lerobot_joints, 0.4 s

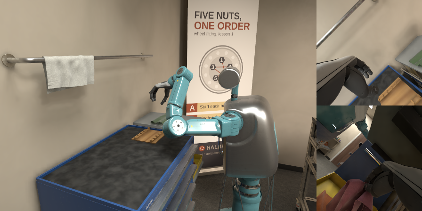R joints 33 25 -19 86 106 -79 -80, 472 -91 763, -3 66 -75, -4 75 66, 0, tips 15 44 121, 21 57 125, 4 55 124. L joints 105 49 -29 120 67 -115 46, 493 275 1178, 31 0 -95, -95 2 -31, 36, tips 15 -21 124, 21 -72 125, 4 -73 125. Torso joints 185. Base. Camera -36 1286 1439, 45 -86 -24, -89 -46 -1
{"right_j1.pos": 33.5, "right_j2.pos": 24.7, "right_j3.pos": -18.9, "right_j4.pos": 86.2, "right_j5.pos": 105.8, "right_j6.pos": -79.2, "right_j7.pos": -80.2, "right_grip.pos": 0, "right_thumb_x.pos": 15.3, "right_thumb_y.pos": 44.5, "right_thumb_z.pos": 121.5, "right_index_x.pos": 20.9, "right_index_y.pos": 57.5, "right_index_z.pos": 124.7, "right_middle_x.pos": 4.2, "right_middle_y.pos": 54.7, "right_middle_z.pos": 123.7, "left_j1.pos": 104.5, "left_j2.pos": 49.4, "left_j3.pos": -29.4, "left_j4.pos": 119.8, "left_j5.pos": 66.8, "left_j6.pos": -115.4, "left_j7.pos": 46.3, "left_grip.pos": 38, "left_thumb_x.pos": 15.1, "left_thumb_y.pos": -21.4, "left_thumb_z.pos": 124.0, "left_index_x.pos": 21.0, "left_index_y.pos": -72.3, "left_index_z.pos": 125.4, "left_middle_x.pos": 4.0, "left_middle_y.pos": -72.6, "left_middle_z.pos": 125.0, "t1.pos": 185.0, "forward.pos": 0.0, "left.pos": 0.0, "turn_left.pos": 0.0}

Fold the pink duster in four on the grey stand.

{"right_j1.pos": 34.8, "right_j2.pos": 19.8, "right_j3.pos": -23.3, "right_j4.pos": 86.3, "right_j5.pos": 100.0, "right_j6.pos": -74.5, "right_j7.pos": -77.7, "right_grip.pos": 0, "right_thumb_x.pos": 17.7, "right_thumb_y.pos": 63.2, "right_thumb_z.pos": 112.5, "right_index_x.pos": 20.0, "right_index_y.pos": 41.9, "right_index_z.pos": 118.5, "right_middle_x.pos": 4.6, "right_middle_y.pos": 50.0, "right_middle_z.pos": 121.7, "left_j1.pos": 104.4, "left_j2.pos": 49.5, "left_j3.pos": -29.4, "left_j4.pos": 119.8, "left_j5.pos": 66.8, "left_j6.pos": -115.4, "left_j7.pos": 46.3, "left_grip.pos": 38, "left_thumb_x.pos": 15.2, "left_thumb_y.pos": -21.3, "left_thumb_z.pos": 123.9, "left_index_x.pos": 21.0, "left_index_y.pos": -72.3, "left_index_z.pos": 125.4, "left_middle_x.pos": 4.1, "left_middle_y.pos": -72.6, "left_middle_z.pos": 125.0, "t1.pos": 185.0, "forward.pos": 0.0, "left.pos": 0.2, "turn_left.pos": 0.0}
